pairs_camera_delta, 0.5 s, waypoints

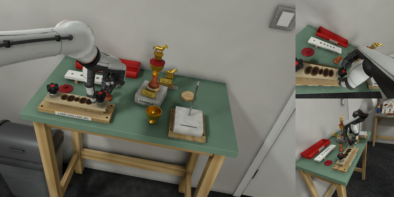R -162 -21 887, -11 77 63, 48 -51 71, 49, tips 22 31 177, 34 101 178, 9 101 178, -14 57 94, -31 56 85. Camera 1513, 11 -77 -62

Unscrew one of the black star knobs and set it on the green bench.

position x=+0 y=-1 z=+1 rotation rx=-1.2 ry=+4.2 rz=+3.1 grip=-14 thumb thumb_x=+0 thumb_y=+7 thumb_z=+0 index index_x=+0 index_y=-7 index_z=+0 middle middle_x=+0 middle_y=-7 middle_z=+0 little little_x=+1 little_y=+0 little_z=-1
